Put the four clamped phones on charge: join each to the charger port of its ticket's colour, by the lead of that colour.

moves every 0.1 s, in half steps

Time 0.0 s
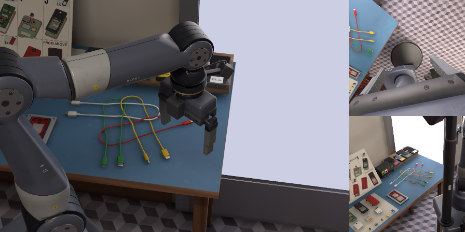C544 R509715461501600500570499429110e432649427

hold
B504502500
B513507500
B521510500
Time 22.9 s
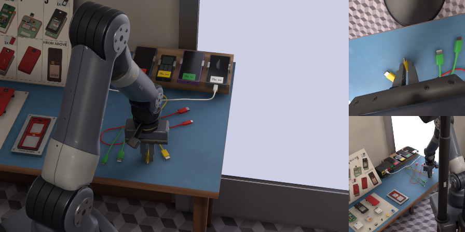C544 R486795518500600500400500507008e466663481

R502462520499472502500
R507440539500456500500
R509428555500442500500
R508438561500430500500
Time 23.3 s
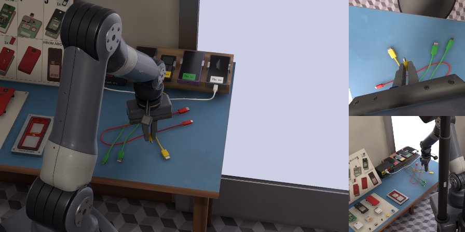C544 R487782527500600500405500469008e463660478

R507458558500422500500
R507474554502410501500
R508486549502402501500
R508494549500400500500
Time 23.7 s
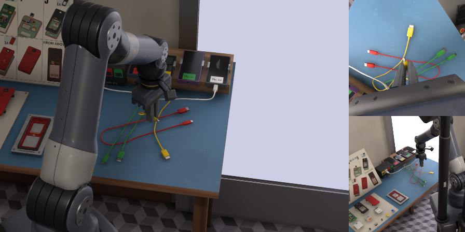C544 R489777539500600500446500416008e463662481

R509498555500400500500
R509498559502400501500
R509498559502400501500
R508498561503400499500
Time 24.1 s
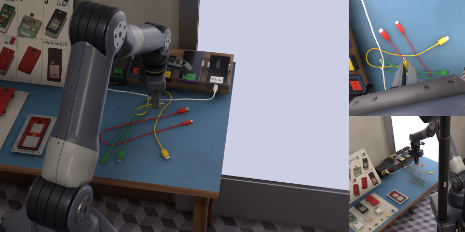C544 R491777553500600500520500402008e464667489

R509500562503398499500
R509500559500400500500
R508500556500400500500
R506500548502400501500
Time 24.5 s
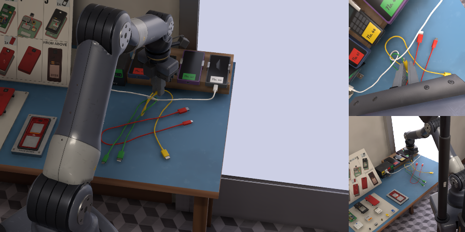C544 R493777566500600500582500443008e466674497

R507504539502406501500
R506514541503434499500
R507522546503464499500
R507530539500484500500
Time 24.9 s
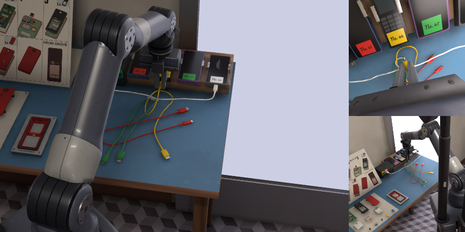C544 R494781576500600501598500483008e468682504

R504532524
R501518510
hold
hold
hold
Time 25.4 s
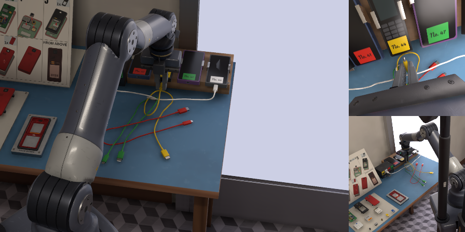C544 R495784578500600501599500483008e469686508

hold
R502498504
R502498508
R501498510
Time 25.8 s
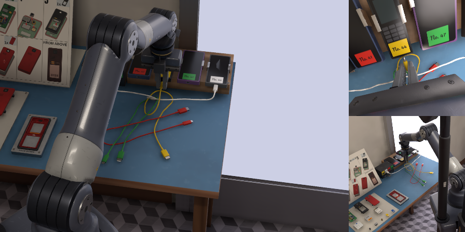C544 R495784580500600501599500483008e469687509

R501498510
R503498514
R504498516
R505498519
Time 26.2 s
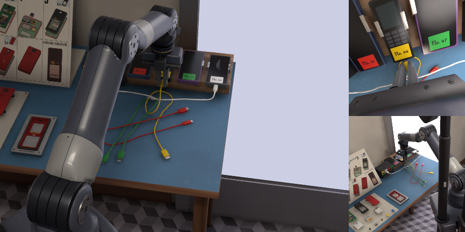C544 R495784582500600499599500483008e469690510

R505498522
R504498516
hold
hold
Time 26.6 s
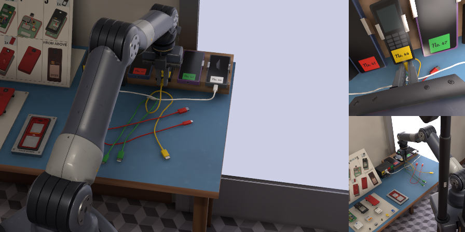C544 R495784583499600498599500483008e469692512

R502498504
R500498496
R500498493
hold
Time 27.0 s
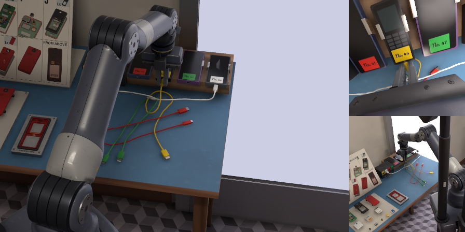C544 R495785583500600501599500483008e469690511

hold
R500498496500500500510
R500498496500500500508
hold
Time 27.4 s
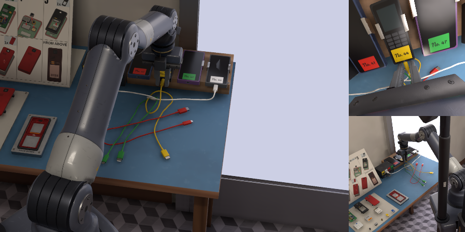C544 R495785583500600501599500483016e469690510

hold
R500494496
R502476489
R505458477500506500510
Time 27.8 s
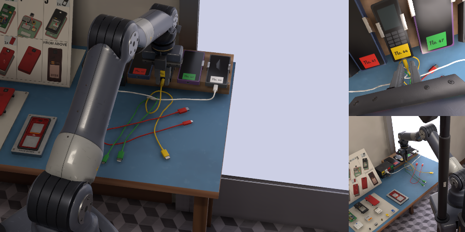C544 R496781582500600501598500482016e469689509

R516460458500538500500
R529474440500572500500
R541488424500596500500
R543500421499600502500
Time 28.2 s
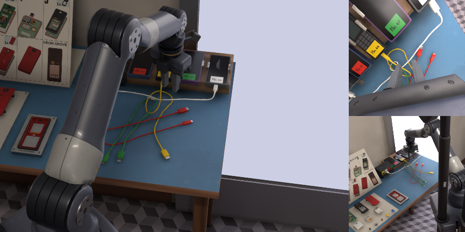C544 R503777568500600501573500432026e471679501

R538524434499586502500
R527548456498560499500
R516556477498534499500
R506548494
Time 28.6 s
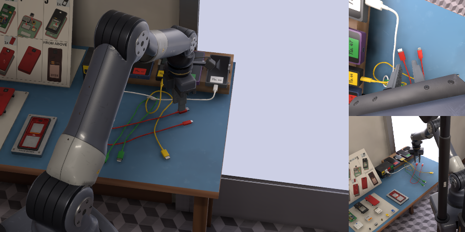C544 R508786560500600500542500409026e475679499

R500528500
hold
hold
hold
hold
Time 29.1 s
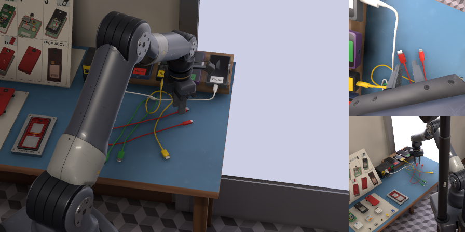C544 R508789560500600500542500409026e476681500

R506508509
R512518519
R511526516
R506526506
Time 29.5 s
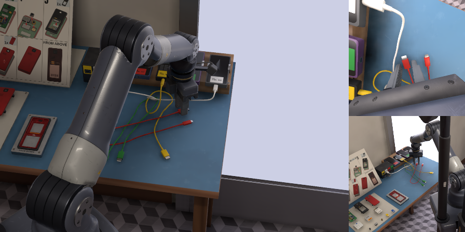C544 R510794564500600500542500409026e477685503

R503516499
R501504498
hold
R499502497500500500474
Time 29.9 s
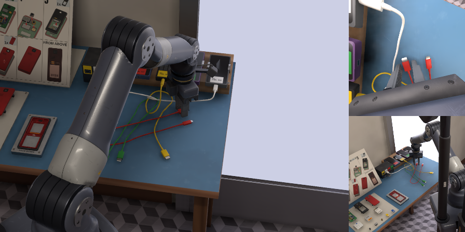C544 R510795564500600500542500409026e478686504

hold
hold
hold
hold
hold
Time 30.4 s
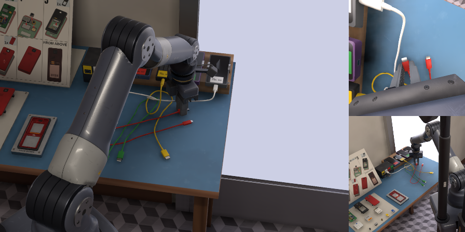C544 R510795564500600500542500409015e478686504

R494482494500498500500
R485458491500494500500
R472428488500490500500
R461414488500484500500
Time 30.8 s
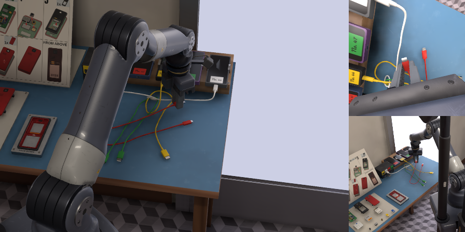C544 R506784562500600500547500412015e474680500

R436428501500470500500
R413456520500456500500
R400480533500450500500
R400494538500450500500
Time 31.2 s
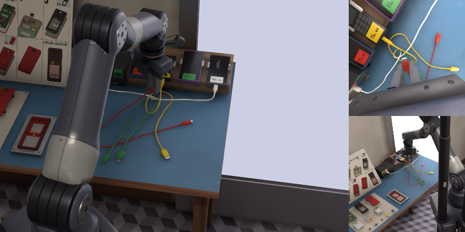C544 R486776568501600500573499432015e464674498

R399500539502450501500
R396502540502450501500
R397502538502450501500
R401504540502450501500
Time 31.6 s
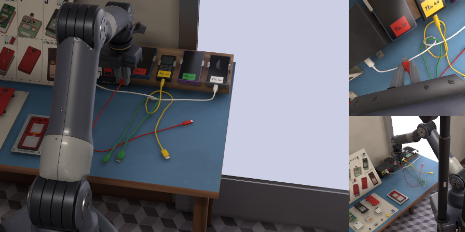C544 R464777577501600501593500465015e454676503

R418512539502456501500
R440524536500468500500
R466532529500484500500
R488534521
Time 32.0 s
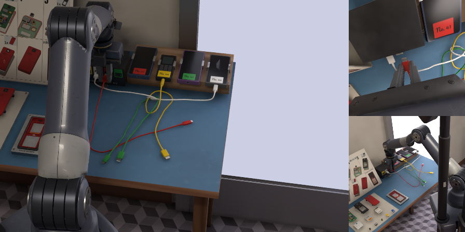C544 R453782585501600501599499483015e448683509

R498520511502500501500
hold
hold
hold
R502498504
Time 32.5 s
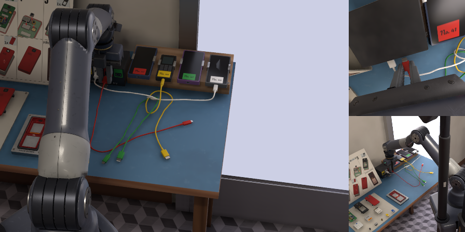C544 R453784586500600501599500483015e448685511

R504498509
R503500511
R503498511
R503498511
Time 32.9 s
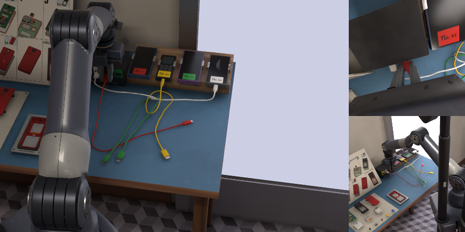C544 R453784588500600501599500483015e448687513

R504498516
R505498519
R504498521
hold
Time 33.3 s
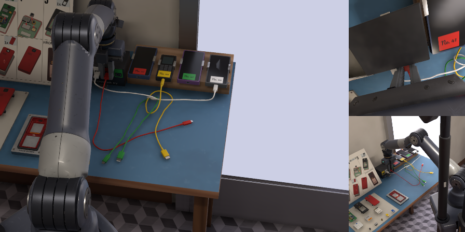C544 R454784590500600499599500484015e448690515

hold
R502498504
R500498496
R500498493
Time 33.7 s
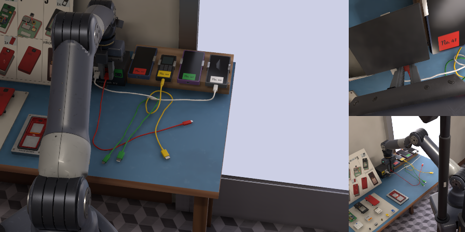C544 R454784590500600501599500483015e448689514

R500498493
hold
hold
R499498497500500500500
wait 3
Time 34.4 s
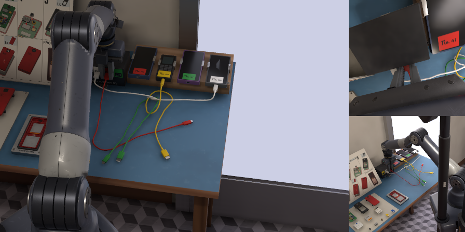C544 R453784590500600502599500483015e448688513

R500498496500500500510
R500498496500500500507
hold
hold
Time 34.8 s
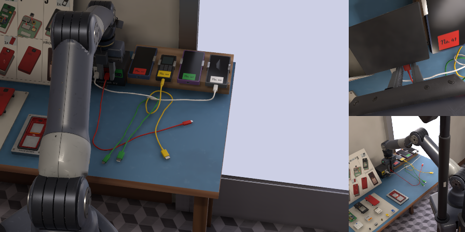C544 R453784590500600502599500483022e448688513

R500490496
R499472486
R502462473499510502508
R506466459499536502500
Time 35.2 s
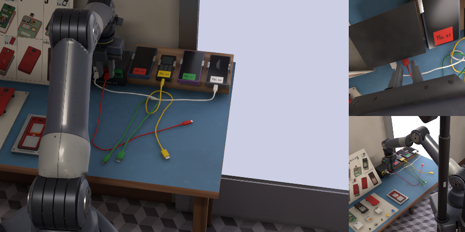C544 R454780587500600502598500480022e448684510

R510478450498564499500
R512490437498586499500
R514498431500598500500
R516500428500602500500
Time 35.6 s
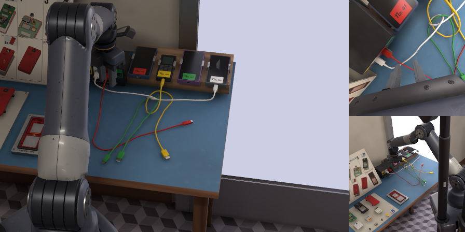C544 R456777575501600501569500428030e449675502

R516502428500600500500
R517502426500602500500
R516502423498604499500
R515502425497602501500
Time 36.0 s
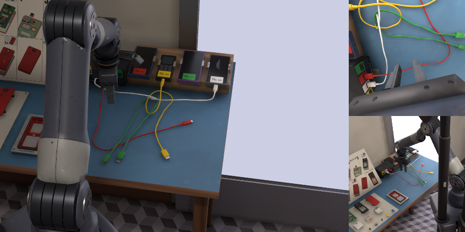C544 R459778558501600500498500400030e450667493

R516502428500600500500
R517500426500602500500
R515502429500602500500
R513502433500604500500
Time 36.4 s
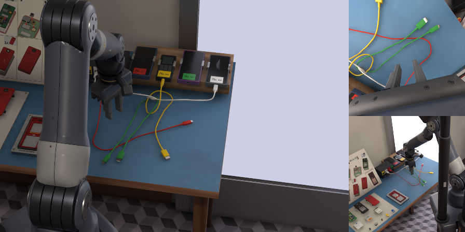C544 R463779543500600500428500430030e451661483

R512504442500600500500
R510504452500600500500
R510510452500590500500
R515526437500560500500
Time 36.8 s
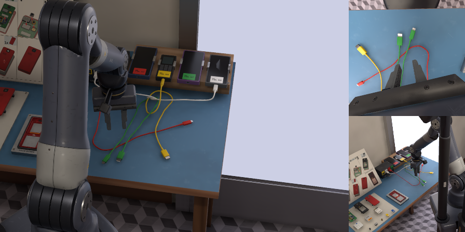C544 R465780531500600500400500496030e452658477

R515536429498528499500
R512538446498510499500
R506530471500502500500
R504516486
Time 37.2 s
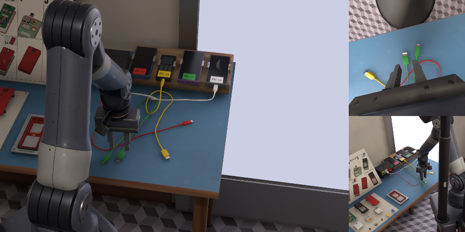C544 R467788520500600500400500510030e454658477

hold
hold
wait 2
R500500500
hold
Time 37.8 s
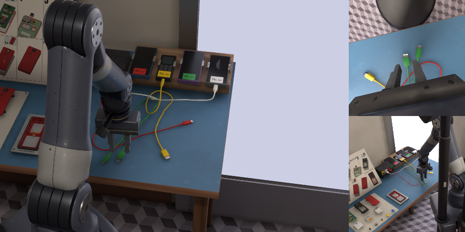C544 R467789520500600500400500510030e455658477

R500500500
hold
hold
R501512498500500500497
R501524498
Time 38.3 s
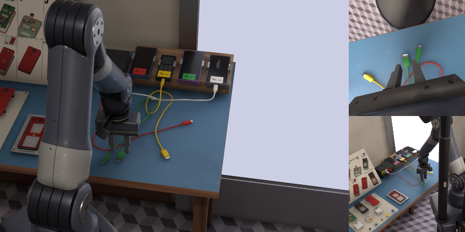C544 R467790520500600500400500510027e455659479

R501530498
R501526498
R502516497
hold
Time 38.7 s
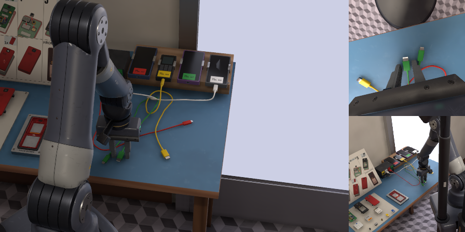C544 R467795520500600500400500509026e456662483

hold
R499502497500500500473
hold
hold
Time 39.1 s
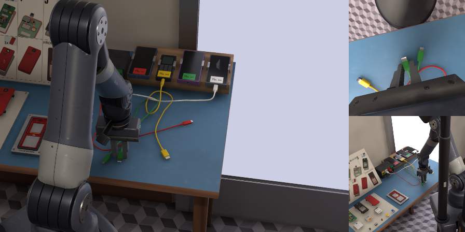C544 R467795520500600500400500509015e456661483

hold
hold
hold
R500482507500488500500
R499462521499472502500
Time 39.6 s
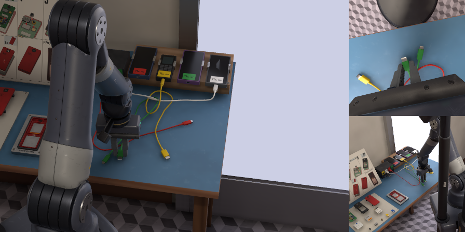C544 R467794521500600500400500506015e456661482

R495440539499456502500
R493428554500442500500
R493438561500430500500
R491458560500422500500
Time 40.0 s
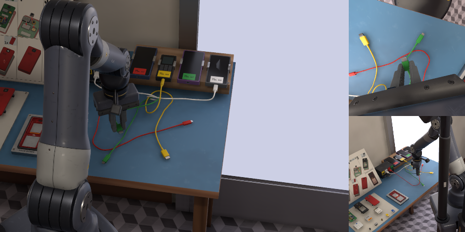C544 R466779534500600499410500457015e453658478

R493476554500412500500
R493486550500402500500
R496494553500400500500
R494498560500400500500
